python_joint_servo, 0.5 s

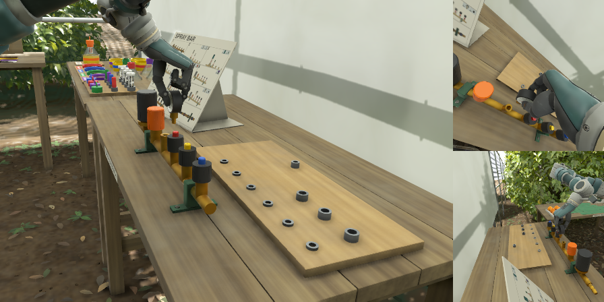R joints 117 27 -108 121 -110 80 -77, 479 8 166, 0 -1 -100, 99 -11 0, 5, tips 14 33 123, 15 61 125, 7 46 63, -10 43 55, -22 42 51. Torso joints 661. Base. Camera 143 -802 369, 48 81 -34, 87 -49 4
arm.servo_j([2.036, 0.464, -1.887, 2.119, -1.916, 1.398, -1.337])
arm.gripper.move(0.005)
arm.move_thumb(0.014, 0.033, 0.123)
arm.move_index(0.015, 0.061, 0.125)
arm.move_middle(0.007, 0.046, 0.063)
arm.move_ring(-0.010, 0.043, 0.055)
arm.move_little(-0.022, 0.042, 0.051)
torso.move(0.661)
base.move(0.000, 0.000, 0.000)

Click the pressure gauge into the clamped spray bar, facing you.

arm.servo_j([2.009, 0.429, -1.896, 2.157, -1.943, 1.414, -1.259])
arm.gripper.move(0.000)
arm.move_thumb(0.020, 0.070, 0.105)
arm.move_index(0.024, 0.025, 0.105)
arm.move_middle(0.006, 0.045, 0.063)
arm.move_ring(-0.010, 0.043, 0.056)
